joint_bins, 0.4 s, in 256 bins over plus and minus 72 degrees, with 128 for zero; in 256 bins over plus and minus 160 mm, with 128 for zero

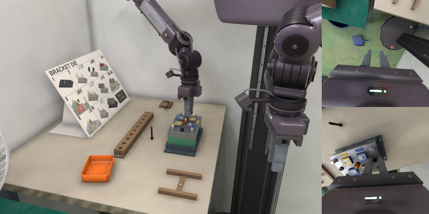R joints -27 78 -76 127 18 -46 154, 20 -262 92, -1 1 -100, -99 -17 1, 17. L joints 87 37 -124 124 -60 -22 112, 299 138 185, 1 0 -100, -86 -50 0, 24. Torso joints 908. Camera 842 251 531, -72 -57 -39, -62 79 -1

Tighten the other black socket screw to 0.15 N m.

132 129 124 128 128 128 75 40 128 128 128 128 128 128 128 56 128
